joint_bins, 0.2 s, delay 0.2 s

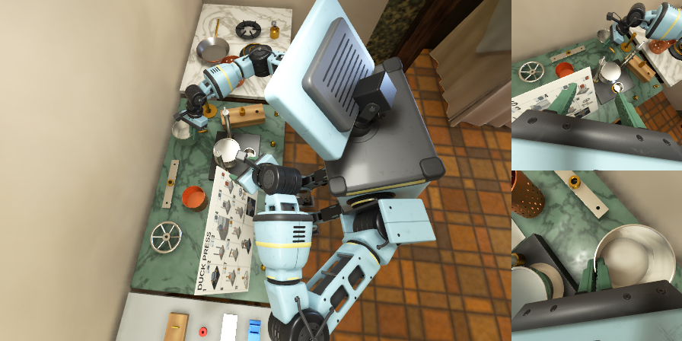R joints 94 43 -78 74 -91 60 -27, 641 -258 857, 27 36 -89, 80 -60 -1, 5. L joints 129 41 -77 132 -96 70 49, 411 42 1144, 44 -49 -75, -75 -66 0, 70. Torso joints 429. Base. Camera 390 316 1801, -3 -37 -93, -100 8 0

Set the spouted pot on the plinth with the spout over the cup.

136 132 126 160 112 135 176 0 128 128 128 128 128 128 128 165 128 128 128 128
